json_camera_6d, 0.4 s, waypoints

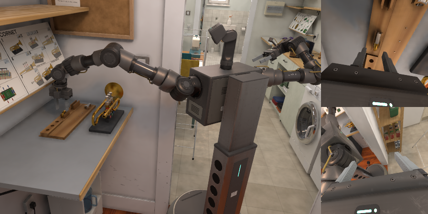R 647 -308 1644, -89 46 9, -3 -26 97, 110. L -546 6 1375, -11 89 44, 98 17 -10, 46. Base. Camera 699, 5 -90 -43
{"right": {"position": [0.647, -0.308, 1.644], "rotation": [-0.464, -0.852, -0.242, -0.034, -0.256, 0.966], "gripper": 0.110}, "left": {"position": [-0.546, 0.006, 1.375], "rotation": [0.161, -0.422, 0.892, 0.981, 0.169, -0.097], "gripper": 0.046}, "base": [0.000, 0.000, 0.000]}

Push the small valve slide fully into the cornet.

{"right": {"position": [0.647, -0.308, 1.644], "rotation": [-0.464, -0.852, -0.242, -0.034, -0.256, 0.966], "gripper": 0.110}, "left": {"position": [-0.546, 0.024, 1.386], "rotation": [0.161, -0.421, 0.893, 0.980, 0.172, -0.096], "gripper": 0.038}, "base": [0.000, 0.000, 0.000]}
